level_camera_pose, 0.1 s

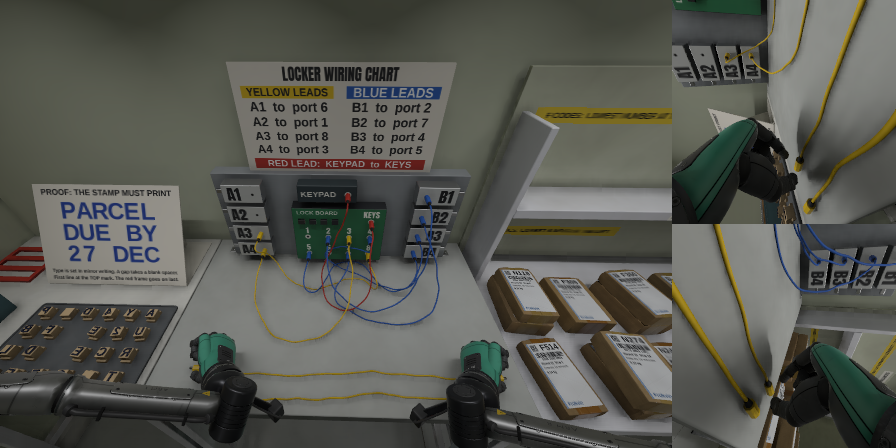R 330 581 227, 77 64 1, 3 -5 100, 12, tips 15 28 124, 15 66 126, 7 43 74, -10 40 66, -22 39 60. L -287 581 246, -77 63 6, -3 5 -100, 12, tips 15 -28 124, 15 -66 126, 7 -43 74, -10 -40 66, -21 -39 60. Base. Head 0 36. Camera 609, 0 63 78, 100 0 0
R582645307577564501503495600012t500500500i500500500m500500500r500500500l500500500 L428645312423563506497505400012t500500500i500500500m500500500r500500500l500500500 B500500500 E500500

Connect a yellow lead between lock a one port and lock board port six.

R582649307576564501503495600012m500500499 L428649312423563506496505400012i499500500 E501500
